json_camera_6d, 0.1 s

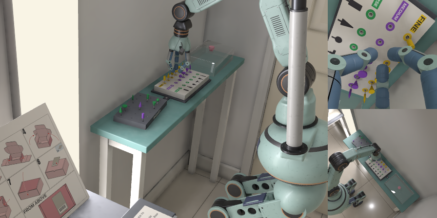R 54 -170 1900, -10 87 49, -89 -30 35, 16, tips 0 -16 147, 14 8 147, -14 8 147. Base. Camera 872, 9 -87 -49
{"arm": {"position": [0.054, -0.170, 1.900], "rotation": [-0.454, 0.400, -0.796, -0.886, -0.299, 0.354], "gripper": 0.016, "thumb": [0.000, -0.016, 0.147], "index": [0.014, 0.008, 0.147], "middle": [-0.014, 0.008, 0.147]}, "base": [0.000, 0.000, 0.000]}

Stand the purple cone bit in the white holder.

{"arm": {"position": [0.026, -0.147, 1.860], "rotation": [-0.442, 0.407, -0.799, -0.893, -0.288, 0.347], "gripper": 0.016, "thumb": [0.000, -0.016, 0.147], "index": [0.014, 0.008, 0.147], "middle": [-0.014, 0.008, 0.147]}, "base": [0.000, 0.000, 0.000]}
